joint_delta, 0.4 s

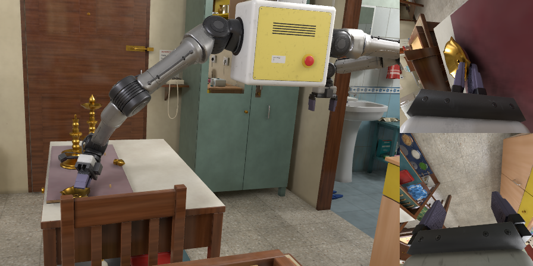R joints 3 90 -31 144 67 -74 57, 260 -365 288, 0 0 -100, 0 -100 0, 94. L joints -37 51 7 77 33 -88 -122, 32 680 36, -66 29 -70, 63 -29 -72, 10. Torso joints 519. Base. Camera -1295 629 560, 94 -26 -23, -25 -97 6

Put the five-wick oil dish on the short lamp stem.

R500499500500500499500500 L497501502503501499501490 B500500500
